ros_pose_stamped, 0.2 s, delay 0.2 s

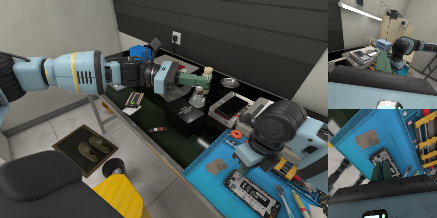R 519 -29 72, 0 1 -100, 83 -56 0, 7. L 564 161 288, 34 -94 0, -94 -34 0, 0. Base. Camera 201 46 508, 63 41 -66, 55 -84 0
right_pose: {position: {x: 0.5190, y: -0.0293, z: 0.0716}, orientation: {x: -0.883, y: -0.469, z: -0.002, w: 0.003}}
right_gripper: {position: 0.0073}
left_pose: {position: {x: 0.5642, y: 0.1612, z: 0.2877}, orientation: {x: 0.579, y: -0.403, z: 0.579, w: 0.408}}
left_gripper: {position: 0.0000}
base: {forward: 0.0000, left: 0.0000, turn_left: 0.000}

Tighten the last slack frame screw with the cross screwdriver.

right_pose: {position: {x: 0.5200, y: -0.0302, z: 0.0695}, orientation: {x: -0.974, y: -0.228, z: -0.001, w: 0.006}}
right_gripper: {position: 0.0047}
left_pose: {position: {x: 0.5645, y: 0.1610, z: 0.2875}, orientation: {x: 0.579, y: -0.403, z: 0.579, w: 0.408}}
left_gripper: {position: 0.0004}
base: {forward: -0.0002, left: -0.0002, turn_left: 0.000}
